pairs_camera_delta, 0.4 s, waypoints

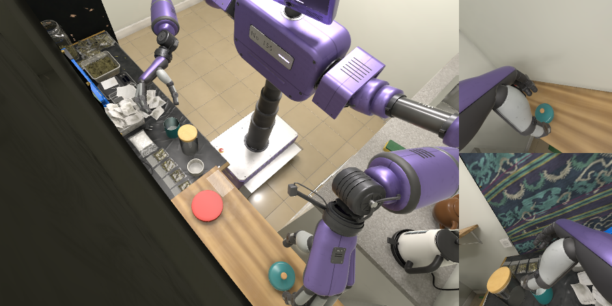R -346 -244 1273, 32 93 20, -87 37 -32, 118, tips 26 10 218, 37 154 219, 7 154 219, -22 155 213, -48 158 190. L 181 346 745, -25 44 86, 5 -88 47, 120, tips 27 -9 218, 37 -154 219, 7 -155 219, -22 -156 213, -48 -159 190. Camera 1290, 6 -45 -89

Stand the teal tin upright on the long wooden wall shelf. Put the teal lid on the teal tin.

R: position x=+4 y=+3 z=+64 rotation rx=+0.2 ry=-0.7 rz=-0.8 grip=+1 thumb thumb_x=+0 thumb_y=+0 thumb_z=+0 index index_x=+0 index_y=+0 index_z=+0 middle middle_x=+0 middle_y=+0 middle_z=+0 ring ring_x=+0 ring_y=+0 ring_z=+0 little little_x=+0 little_y=+0 little_z=+0 | L: position x=+1 y=+31 z=+22 rotation rx=-0.7 ry=+13.6 rz=+2.6 grip=+1 thumb thumb_x=+0 thumb_y=+0 thumb_z=+0 index index_x=+0 index_y=+0 index_z=+0 middle middle_x=+0 middle_y=+0 middle_z=+0 ring ring_x=+0 ring_y=+0 ring_z=+0 little little_x=+0 little_y=+0 little_z=+1
